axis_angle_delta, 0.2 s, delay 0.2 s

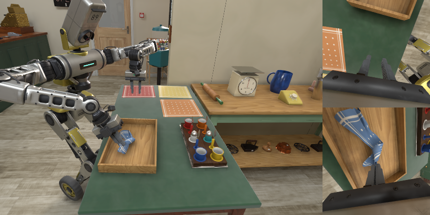R 511 -239 55, 45 23 -86, 77 39 51, 2. L 360 97 143, 0 0 -100, -89 -45 0, 31. Base. Camera 909 -700 543, -38 80 -46, 89 45 4

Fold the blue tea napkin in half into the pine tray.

right position: 0.9 -2.2 -1.6; rotation: 0.12 -0.99 0.10 1.1; gripper: 0.0
left position: 0.0 0.0 0.0
base: 0.0 0.0 0.0
